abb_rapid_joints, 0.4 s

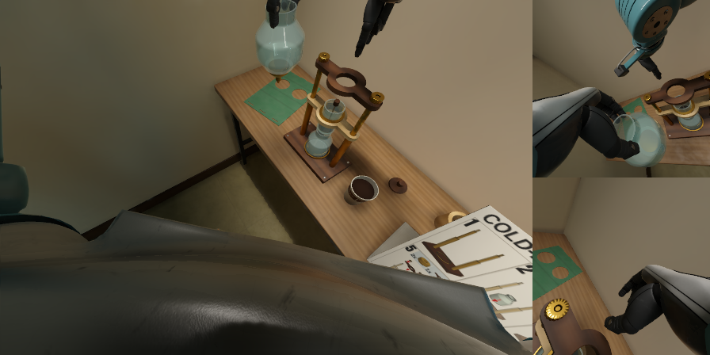R joints 113 17 -99 71 70 -83 79, 639 -123 1107, 0 0 -100, 91 -40 0, 28, tips 15 17 124, 15 77 125, 6 43 74. L joints 118 27 -85 95 81 -80 53, 532 64 1198, 0 0 -100, -96 29 0, 49, tips 15 -12 125, 21 -75 125, 3 -76 125. Torso joints 317. Base. Camera 126 12 1351, 43 9 -90, 20 -98 0
T_ROB_R: MoveAbsJ [112.7,16.9,-99.5,71.4,69.6,-82.8,79.3], vmax, fine, tool0;
T_ROB_R: g_MoveTo 28.3;
T_ROB_R: Set_thumb [14.8,16.9,124.5];
T_ROB_R: Set_index [15.1,77.2,125.2];
T_ROB_R: Set_middle [6.1,43.3,74.0];
T_ROB_L: MoveAbsJ [118.2,27.4,-84.7,94.9,81.2,-80.5,53.0], vmax, fine, tool0;
T_ROB_L: g_MoveTo 48.6;
T_ROB_L: Set_thumb [14.8,-11.9,124.6];
T_ROB_L: Set_index [21.3,-74.9,124.8];
T_ROB_L: Set_middle [3.5,-76.0,125.0];
Set_torso [316.5];
Set_base [0.0,0.0,0.0];

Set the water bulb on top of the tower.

T_ROB_R: MoveAbsJ [111.1,35.2,-101.2,86.0,69.4,-68.9,63.1], vmax, fine, tool0;
T_ROB_R: g_MoveTo 28.1;
T_ROB_R: Set_thumb [14.8,17.4,124.3];
T_ROB_R: Set_index [15.1,77.1,125.2];
T_ROB_R: Set_middle [6.1,43.2,74.7];
T_ROB_L: MoveAbsJ [122.3,9.3,-84.7,75.0,83.5,-81.7,51.3], vmax, fine, tool0;
T_ROB_L: g_MoveTo 33.9;
T_ROB_L: Set_thumb [15.8,-32.4,121.6];
T_ROB_L: Set_index [20.6,-63.6,122.4];
T_ROB_L: Set_middle [4.1,-67.7,122.7];
Set_base [-0.3,0.0,0.0];
